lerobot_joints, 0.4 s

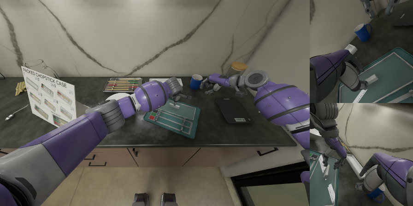R joints 41 53 -25 86 90 -50 -38, 541 -283 339, 26 22 -94, 72 60 34, 12, tips 15 28 124, 16 65 125, 6 43 75, -10 40 66. L joints 67 -2 -72 62 29 -60 43, 540 -135 239, 0 0 -100, -92 39 0, 27, tips 15 -25 124, 21 -68 125, 4 -68 125, -12 -69 122. Torso joints 530. Base. Head 0 49. Camera 94 0 732, 66 0 -75, 0 -100 0
{"right_j1.pos": 40.9, "right_j2.pos": 53.1, "right_j3.pos": -24.7, "right_j4.pos": 86.4, "right_j5.pos": 89.6, "right_j6.pos": -49.6, "right_j7.pos": -37.9, "right_grip.pos": 12, "right_thumb_x.pos": 15.0, "right_thumb_y.pos": 27.9, "right_thumb_z.pos": 124.4, "right_index_x.pos": 15.5, "right_index_y.pos": 65.4, "right_index_z.pos": 125.3, "right_middle_x.pos": 6.2, "right_middle_y.pos": 43.5, "right_middle_z.pos": 74.5, "right_ring_x.pos": -10.1, "right_ring_y.pos": 40.4, "right_ring_z.pos": 66.3, "left_j1.pos": 67.3, "left_j2.pos": -1.7, "left_j3.pos": -72.4, "left_j4.pos": 62.5, "left_j5.pos": 28.9, "left_j6.pos": -60.3, "left_j7.pos": 43.0, "left_grip.pos": 29, "left_thumb_x.pos": 15.2, "left_thumb_y.pos": -25.4, "left_thumb_z.pos": 124.1, "left_index_x.pos": 20.9, "left_index_y.pos": -67.8, "left_index_z.pos": 125.0, "left_middle_x.pos": 4.1, "left_middle_y.pos": -67.7, "left_middle_z.pos": 125.4, "left_ring_x.pos": -12.4, "left_ring_y.pos": -68.8, "left_ring_z.pos": 121.6, "t1.pos": 529.8, "forward.pos": 0.0, "left.pos": 0.0, "turn_left.pos": 0.0, "pan.pos": 0.1, "tilt.pos": 48.7}

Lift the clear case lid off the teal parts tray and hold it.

{"right_j1.pos": 40.8, "right_j2.pos": 53.0, "right_j3.pos": -24.7, "right_j4.pos": 86.3, "right_j5.pos": 89.6, "right_j6.pos": -49.6, "right_j7.pos": -38.0, "right_grip.pos": 13, "right_thumb_x.pos": 15.0, "right_thumb_y.pos": 27.6, "right_thumb_z.pos": 124.8, "right_index_x.pos": 15.4, "right_index_y.pos": 65.9, "right_index_z.pos": 125.4, "right_middle_x.pos": 6.1, "right_middle_y.pos": 43.5, "right_middle_z.pos": 74.4, "right_ring_x.pos": -10.1, "right_ring_y.pos": 40.5, "right_ring_z.pos": 65.4, "left_j1.pos": 67.6, "left_j2.pos": -1.9, "left_j3.pos": -78.1, "left_j4.pos": 58.2, "left_j5.pos": 30.6, "left_j6.pos": -54.6, "left_j7.pos": 45.7, "left_grip.pos": 29, "left_thumb_x.pos": 15.3, "left_thumb_y.pos": -25.6, "left_thumb_z.pos": 124.6, "left_index_x.pos": 20.9, "left_index_y.pos": -68.0, "left_index_z.pos": 125.1, "left_middle_x.pos": 4.1, "left_middle_y.pos": -67.3, "left_middle_z.pos": 124.9, "left_ring_x.pos": -12.4, "left_ring_y.pos": -68.7, "left_ring_z.pos": 121.7, "t1.pos": 530.2, "forward.pos": 0.0, "left.pos": 0.0, "turn_left.pos": 0.0, "pan.pos": 0.1, "tilt.pos": 48.7}
